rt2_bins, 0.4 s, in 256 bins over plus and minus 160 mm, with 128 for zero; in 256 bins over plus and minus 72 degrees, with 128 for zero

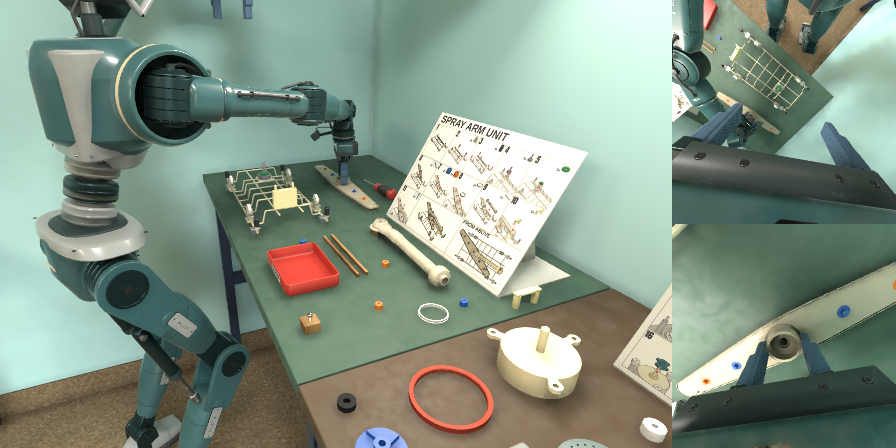R 622 -156 31, 0 0 -100, 67 74 0, 45. L 351 -27 493, 0 2 -100, -1 100 2, 110. Base. Camera -358 -994 466, 68 60 -42, 66 -75 0

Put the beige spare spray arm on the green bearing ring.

0 128 128 135 128 128 128 176 128 128 128 128 128 128 0 128 128 128
